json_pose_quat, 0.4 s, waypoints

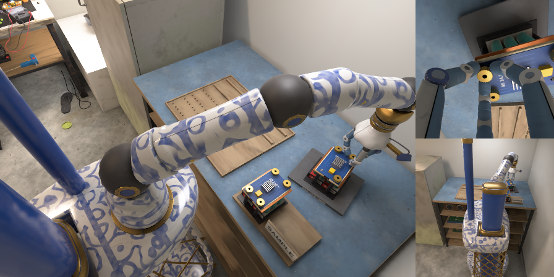R 633 -248 960, 0 0 -100, -79 61 0, 17, tips 0 -16 147, 14 8 147, -15 9 147. Base. Camera 16 -317 1597, 38 48 -79, 79 -61 2
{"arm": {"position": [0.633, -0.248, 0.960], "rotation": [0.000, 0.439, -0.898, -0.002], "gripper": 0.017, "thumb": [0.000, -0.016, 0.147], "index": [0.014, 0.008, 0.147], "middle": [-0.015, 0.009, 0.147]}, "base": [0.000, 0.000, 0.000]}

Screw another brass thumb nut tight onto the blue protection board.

{"arm": {"position": [0.632, -0.248, 0.960], "rotation": [0.003, 0.058, -0.998, -0.003], "gripper": 0.001, "thumb": [0.000, -0.009, 0.143], "index": [0.004, 0.004, 0.142], "middle": [-0.004, 0.002, 0.142]}}
